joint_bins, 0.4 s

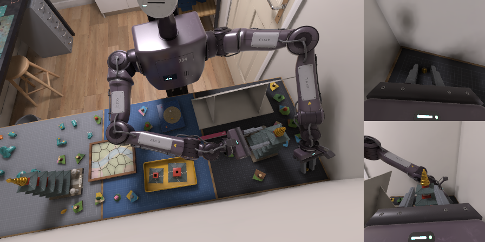R joints 79 15 -87 82 -4 24 -102, 512 253 239, -4 100 0, 100 4 0, 50. L joints -58 126 21 79 -14 2 -52, 667 487 20, 66 6 -75, 10 -100 0, 32. Torso joints 591. Base. Camera 648 -43 897, -39 2 -92, 23 97 -8

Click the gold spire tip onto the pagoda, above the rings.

128 128 128 128 128 128 128 116 128 128 128 128 128 128 128 1 128 128 128 128
